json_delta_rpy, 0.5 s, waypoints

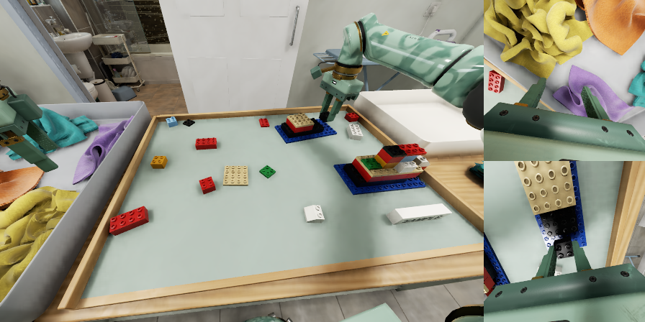R 625 -422 67, 0 0 -100, 100 2 0, 30. L 559 316 116, 0 0 -100, 91 41 0, 69. Base. Head -14 46. Camera 219 -20 352, 67 -17 -72, -25 -97 0

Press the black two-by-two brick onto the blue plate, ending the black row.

{"right": {"position": {"x": 1.0, "y": 2.4, "z": -20.2}, "grip": 0.19}, "left": {"position": {"x": 0.1, "y": 0.0, "z": -0.1}}, "base": {"forward": -0.1, "left": 0.0, "turn_left": 0.0}}
